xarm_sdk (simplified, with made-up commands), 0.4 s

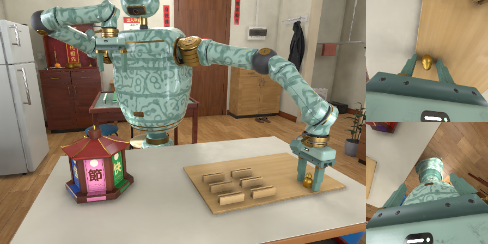R 285 -17 336, 0 0 -100, 0 -100 0, 110. L 302 733 25, 1 0 -100, -73 -69 0, 50. Base. Camera 1059 694 403, -86 -43 -28, -45 89 0
right.set_servo_cartesian([284.7, -17.4, 335.9, 180.0, 0.0, 0.0])
right.set_gripper_position(850)
left.set_servo_cartesian([302.4, 732.8, 24.7, -179.9, -0.4, -46.8])
left.set_gripper_position(385)
base.move(0.0, 0.0, 0.0)

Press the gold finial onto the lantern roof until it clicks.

right.set_servo_cartesian([284.9, -17.7, 335.8, 180.0, 0.0, 0.0])
left.set_servo_cartesian([302.8, 733.0, 24.6, -179.8, -0.3, -46.8])
left.set_gripper_position(76)
